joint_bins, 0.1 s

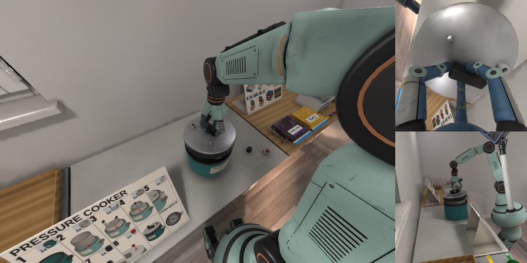R joints -8 3 107 -1 62 -14, 398 56 1088, -1 1 -100, 93 37 -1, 28, tips 0 -28 144, 17 9 146, -16 9 146. Torso joints 266. Base. Camera 49 194 1511, 63 -14 -76, -21 -98 0

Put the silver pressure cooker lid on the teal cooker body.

128 130 131 128 124 128 46 128 128 128 128 128 128 128 128 128 128 128 128 128
